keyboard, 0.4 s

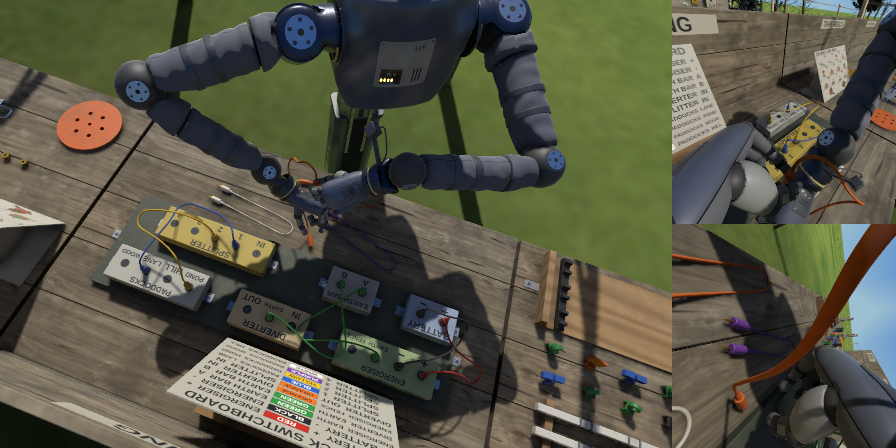R 25 1001 456, 10 83 -55, 98 0 18, 16, tips 15 25 125, 15 69 126, 6 44 74, -10 40 66, -22 39 59. L 26 791 472, -44 74 51, 76 1 65, 3, tips 15 -33 124, 16 -57 125, 7 -45 63, -10 -43 56, -22 -42 51. Base. Camera 1081, 8 90 43, 100 -9 0

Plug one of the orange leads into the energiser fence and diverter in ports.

R> a7 r28 i6 j1 x1 L> d1 r42 w8 x3
